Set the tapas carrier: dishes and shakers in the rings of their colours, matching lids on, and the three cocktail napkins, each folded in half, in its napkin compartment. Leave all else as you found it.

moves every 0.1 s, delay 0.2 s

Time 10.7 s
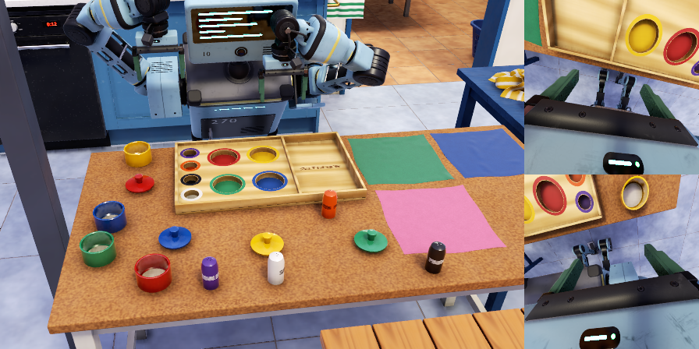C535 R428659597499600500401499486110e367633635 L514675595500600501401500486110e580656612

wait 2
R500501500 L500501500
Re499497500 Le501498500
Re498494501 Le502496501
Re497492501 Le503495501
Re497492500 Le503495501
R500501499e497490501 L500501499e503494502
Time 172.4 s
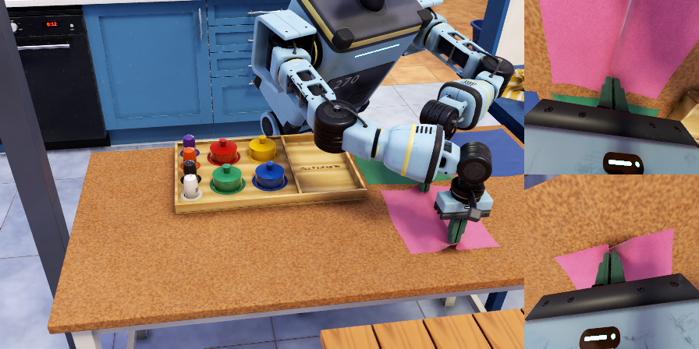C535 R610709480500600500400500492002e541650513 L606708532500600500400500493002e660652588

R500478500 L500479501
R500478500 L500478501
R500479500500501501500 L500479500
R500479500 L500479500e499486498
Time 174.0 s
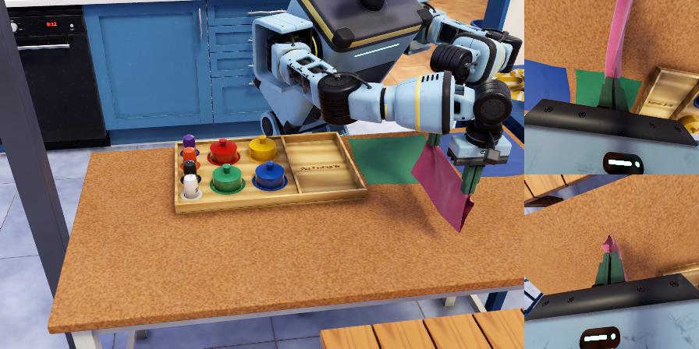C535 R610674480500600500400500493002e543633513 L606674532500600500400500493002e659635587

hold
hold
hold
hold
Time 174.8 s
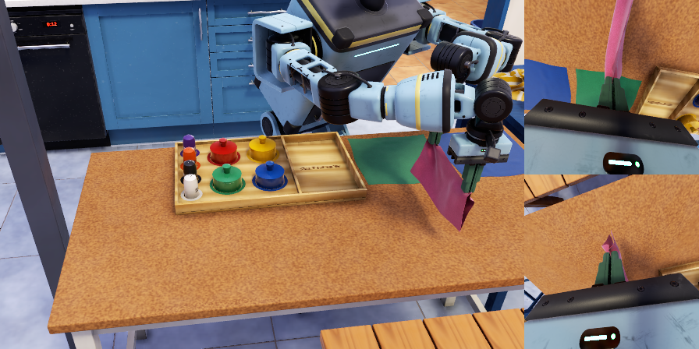C535 R610674480500600500400500493002e543633513 L606674532500600500400500493002e659635587

hold
hold
hold
hold
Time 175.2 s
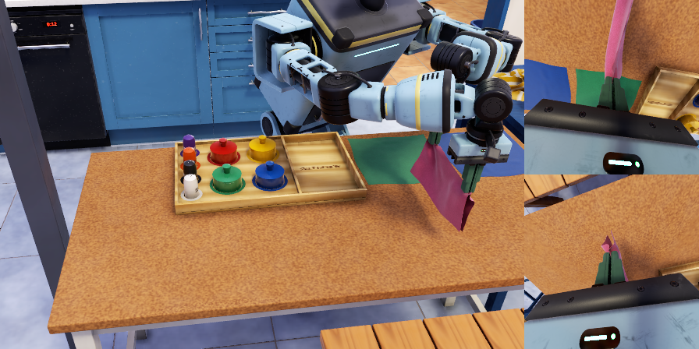C535 R610674480500600500400500493002e543633513 L606674532500600500400500493002e659635587

hold
B495497500
B486491500
B475484500
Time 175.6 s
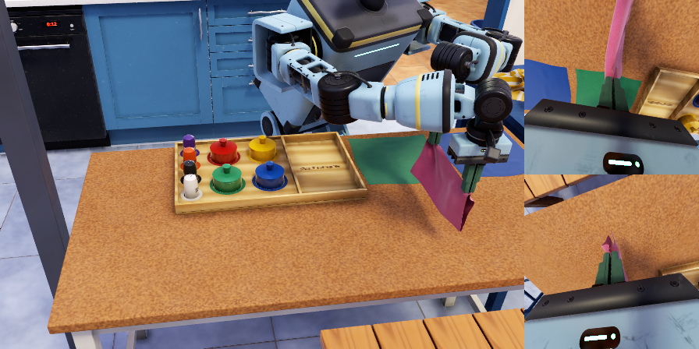C535 R610674480500600500400500493002e542633513 L606674532500600500400500492002e658635587

L496498502500501499500 B466478500
B458473500
B452470500
B448468500
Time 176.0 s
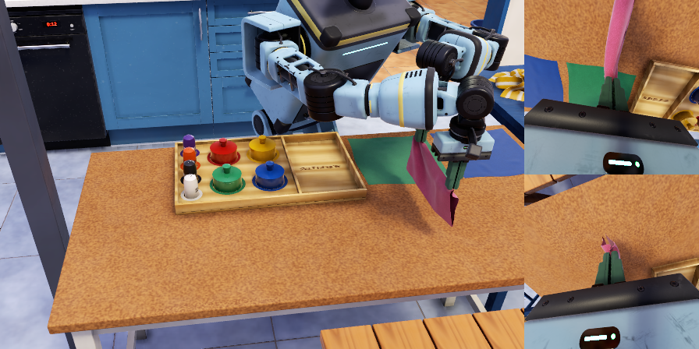C535 R595674487500600500400500493002e527633520 L591674539500600500400500493002e643634594

B446466500
B446466501
B448467501
B452469500
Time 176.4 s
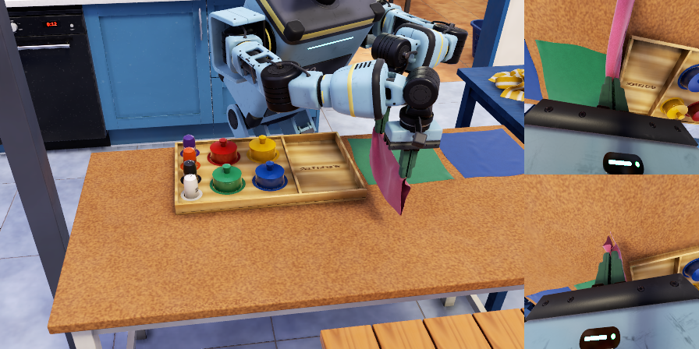C535 R569674499500600500400500493002e502633532 L565674551500600500400500493002e618634606

B458473500
B465478500
B473483500
B483489500
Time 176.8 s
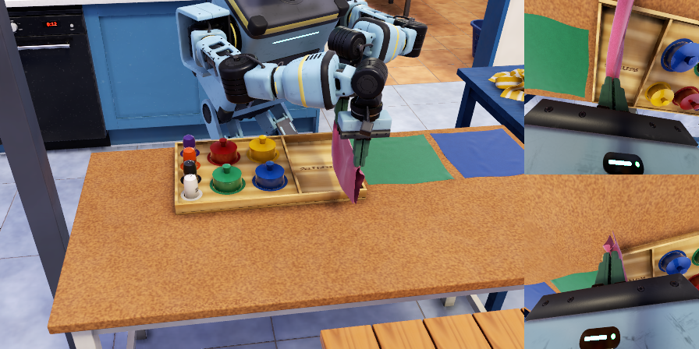C535 R550674507500600500400500493002e481633541 L546674559500600500400500493002e597634615

B493495500
hold
hold
hold
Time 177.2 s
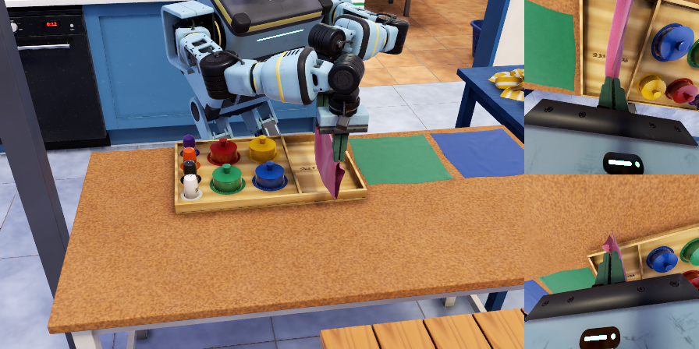C535 R543674510500600500400500493002e476633543 L540674562500600500400500493002e592634617

hold
hold
hold
hold
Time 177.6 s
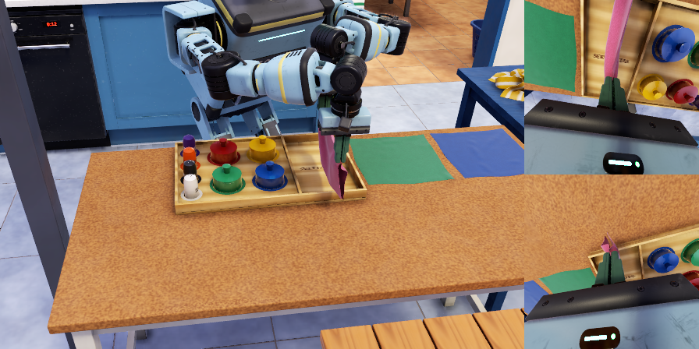C535 R544674510500600500400500493002e476633543 L540674562500600500400500493002e592634617

R500500500 L500500500
hold
hold
hold
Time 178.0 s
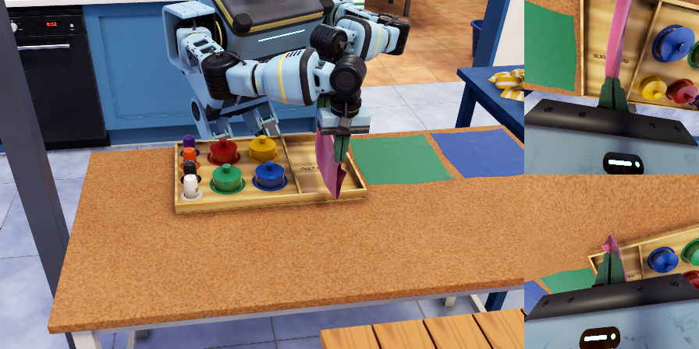C535 R544674510500600500400500493002e476633543 L540674562500600500400500493002e592634617

hold
hold
hold
hold
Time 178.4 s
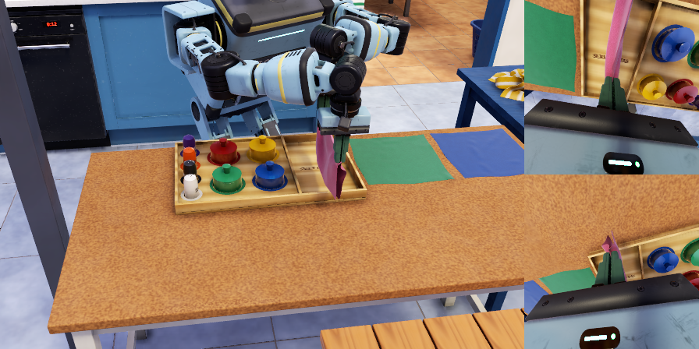C535 R544674510500600500400500493002e476633543 L540674562500600500400500493002e592634617

hold
hold
hold
hold
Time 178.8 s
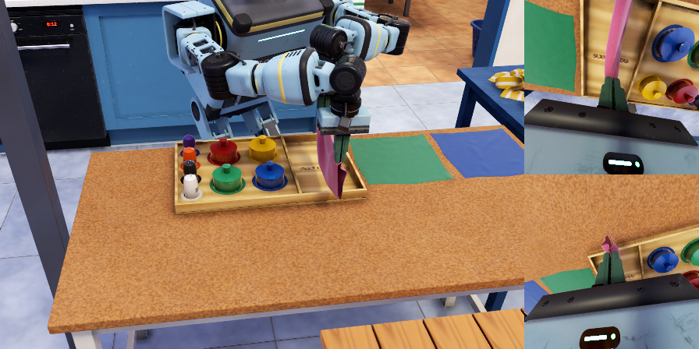C535 R544674510500600500400500493002e476633543 L540674562500600500400500493002e592634617

hold
hold
hold
hold
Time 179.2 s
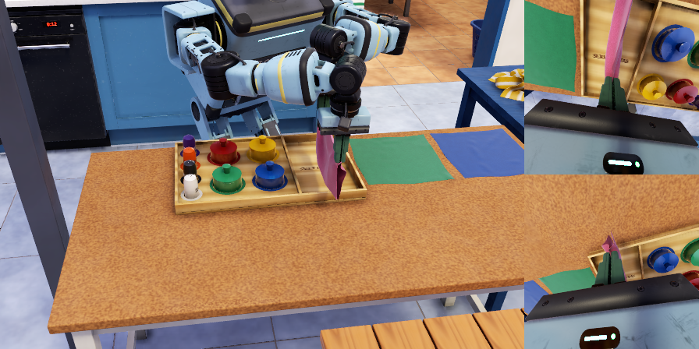C535 R544674510500600500400500493002e476633543 L540674562500600500400500493002e592634617

hold
hold
hold
R499500501 L499500502
R497500503 L497500504e501494501
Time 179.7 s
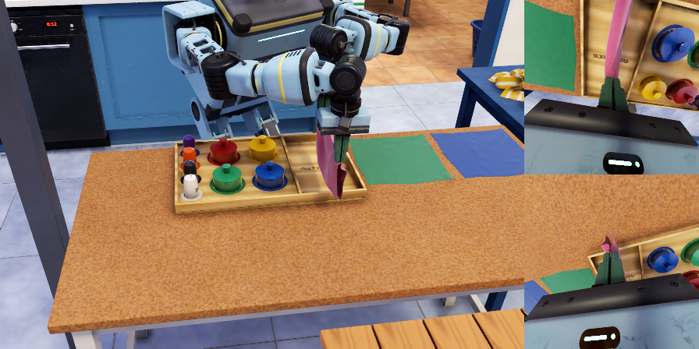C535 R544674510500600500400500493002e476633543 L540674562500600500400500493002e592634617

R495500506 L495500506e501491501
R493501509500499500500 L493501509500499500500e503494502
R490502513 L489502513e502497501
R488500515 L487501516
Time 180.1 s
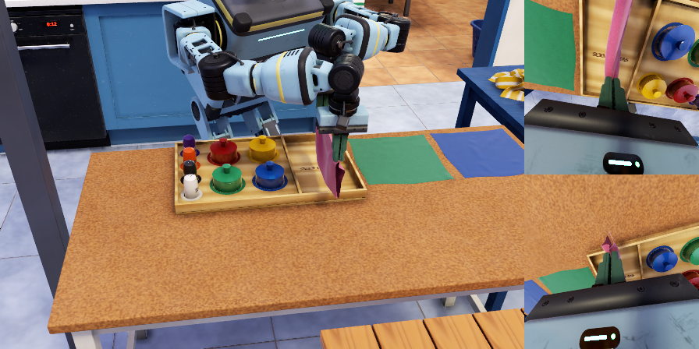C535 R542675513500600500400500492002e473633542 L538674564500600500400500493002e593632617

R487499517500499500500 L486500517500499500500
R487501517 L486501517
R487501517500499500500 L486502517501499501500
R487501516 L487502516
